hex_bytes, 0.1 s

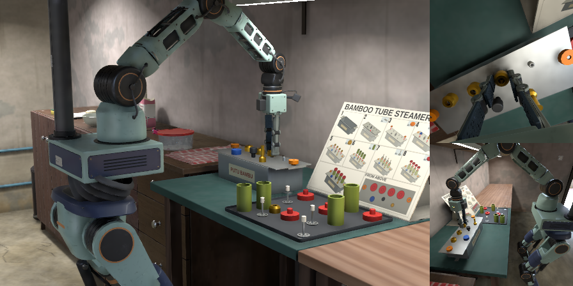R 185 381 2060, 0 100 0, 34 0 -94, 31. Base. Camera 1283, 0 17 98, 100 1 0

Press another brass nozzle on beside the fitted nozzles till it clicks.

800800800800800800ABE800800800
